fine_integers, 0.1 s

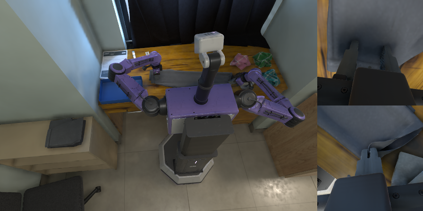R 376 -345 33, 37 37 -85, 71 -70 0, 2. L 501 207 17, 0 0 -100, -100 -5 0, 40. Base. Camera -386 203 1179, 47 1 -88, -7 -100 -4
37577,-34496,3296,-26134,-10971,-7478,233,50060,20745,1731,22737,-21678,10,3972,0,0,0

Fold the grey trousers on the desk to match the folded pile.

37800,-34138,3283,-26131,-10997,-7469,121,50015,21343,1522,22730,-21667,-13,3972,2,0,6
